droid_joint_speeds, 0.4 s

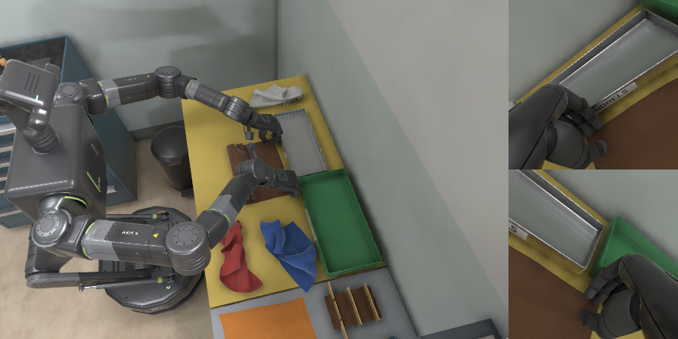R joints 100 25 -110 78 -121 52 -108, 657 -110 18, 3 3 -100, 100 -3 3, 14, tips 15 32 125, 21 61 125, 4 62 126, -12 62 122, -28 64 109. L joints 77 23 -71 76 41 -70 54, 660 94 19, 2 -3 -100, -100 0 -2, 14, tips 15 -32 125, 21 -62 126, 4 -61 125, -13 -62 122, -28 -64 109. Torso joints 214. Base. Camera 488 -621 1037, 7 51 -86, 97 -23 -6

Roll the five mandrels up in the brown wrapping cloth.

[0.01, 0.03, 0.00, 0.07, -0.03, 0.02, 0.04, 0.85, 0.000, 0.000, 0.000, 0.000, 0.000, 0.000, 0.000, 0.000, 0.000, 0.000, 0.000, 0.000, 0.000, 0.000, 0.000, -0.01, 0.00, 0.00, 0.00, -0.01, 0.01, 0.01, 0.86, 0.000, 0.000, 0.000, 0.000, 0.000, 0.000, 0.000, 0.000, 0.000, 0.000, 0.000, 0.000, 0.000, 0.000, 0.000, 0.000, 0.000, 0.000, 0.000]
